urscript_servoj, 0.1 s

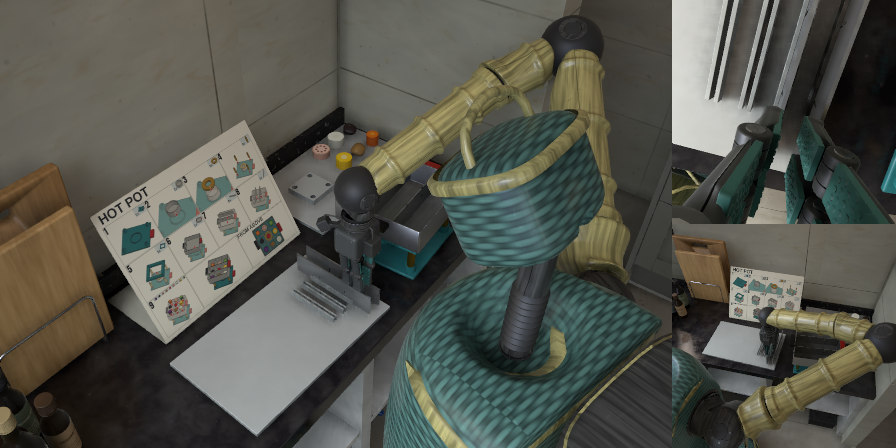R joints 126 44 54 135 -77 -67 70, 507 -135 89, -1 -1 -100, 17 -98 1, 15. Torso joints 509. Base. Camera -230 523 1121, 58 -47 -67, -64 -77 -1
servoj([2.2009, 0.7742, 0.9442, 2.3645, -1.3509, -1.1699, 1.2293])
rq_move(221)
set_torso([0.509])
set_base([0.000, 0.000, 0.0000])

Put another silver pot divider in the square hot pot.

servoj([2.1827, 0.7672, 0.9297, 2.3835, -1.3835, -1.1370, 1.2580])
set_base([0.000, 0.000, 0.0002])
